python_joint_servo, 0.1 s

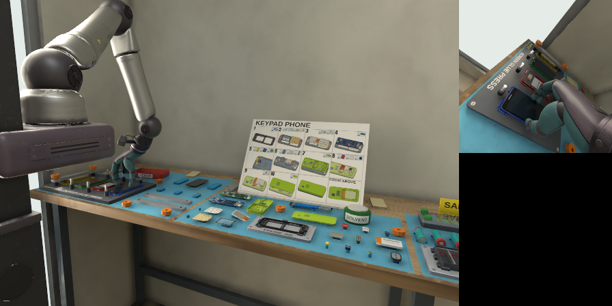R joints -18 55 -14 116 -92 -48 16, 393 145 837, 0 0 -100, 0 100 0, 43, tips 15 18 124, 24 75 125, 6 76 126, -10 40 66, -22 39 60. Torso joints 766. Base. Camera -368 -639 1130, 89 43 -17, 44 -90 2
arm.servo_j([-0.312, 0.959, -0.248, 2.016, -1.599, -0.838, 0.283])
arm.gripper.move(0.043)
arm.move_thumb(0.015, 0.018, 0.124)
arm.move_index(0.024, 0.075, 0.125)
arm.move_middle(0.006, 0.076, 0.126)
arm.move_ring(-0.010, 0.040, 0.066)
arm.move_little(-0.022, 0.039, 0.060)
torso.move(0.766)
base.move(0.000, 0.000, 0.000)

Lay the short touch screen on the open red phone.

arm.servo_j([-0.313, 0.952, -0.250, 2.019, -1.604, -0.839, 0.288])
arm.gripper.move(0.045)
arm.move_thumb(0.015, 0.015, 0.124)
arm.move_index(0.024, 0.078, 0.125)
arm.move_middle(0.006, 0.079, 0.125)
arm.move_little(-0.021, 0.039, 0.060)
